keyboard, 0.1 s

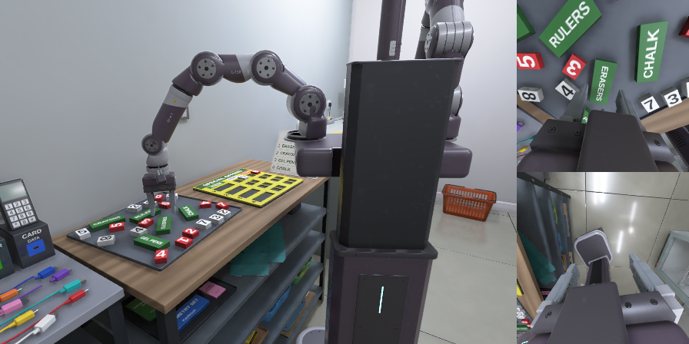R 581 218 1086, 0 100 0, 95 0 -30, 94. L -320 391 863, 0 100 1, 97 0 22, 53. Base. Camera 457, -1 30 96, 100 2 0

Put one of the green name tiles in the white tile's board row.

L> f10
